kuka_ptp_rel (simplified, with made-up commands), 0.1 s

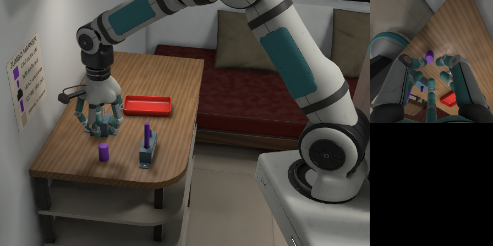R joints 41 33 94 0 54 75, 495 -373 109, 0 0 -100, -44 -90 0, 42, tips 0 -29 147, 28 -9 147, 17 23 147, -17 24 147, -28 -9 147. Torso joints 647. Camera 522 640 813, -20 -80 -57, -98 21 5

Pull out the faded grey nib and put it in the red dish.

PTP_REL {A1 0.70, A2 -0.67, A3 -1.97, A4 0.01, A5 2.57, A6 3.97}
GRIP(42.0)
